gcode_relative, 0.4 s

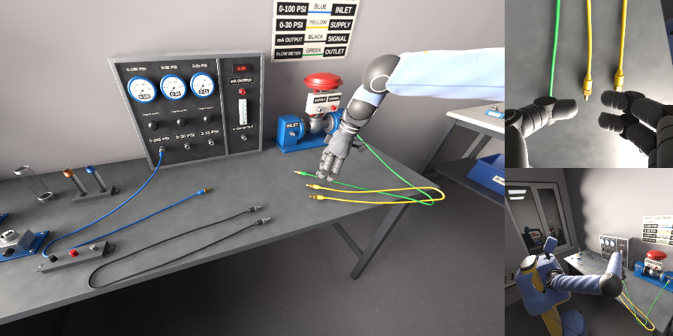R 696 -298 81, 7 22 -97, -96 29 0, 26, tips 0 -25 159, 15 23 160, -15 23 160. Base. Head -3 36. Camera 142 -11 522, 81 -4 -59, -5 -100 0

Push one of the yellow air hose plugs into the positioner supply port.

G91 G1 X3.5 Y2.8 Z-44.2 A0.0 B0.2 C-1.4 S25.9
